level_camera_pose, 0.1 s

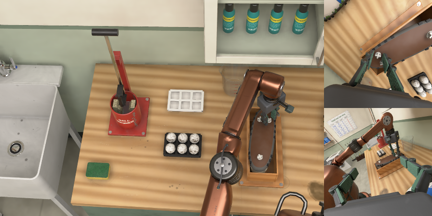R 533 1541 695, -93 30 23, 29 15 95, 138. L 290 1739 894, 7 100 0, -83 6 -55, 32. Camera 1872, -7 87 48, 100 9 0
R633885424407530523529515595138 L573935473507600500417506445032

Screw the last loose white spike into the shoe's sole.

L573935473507600499429504430032
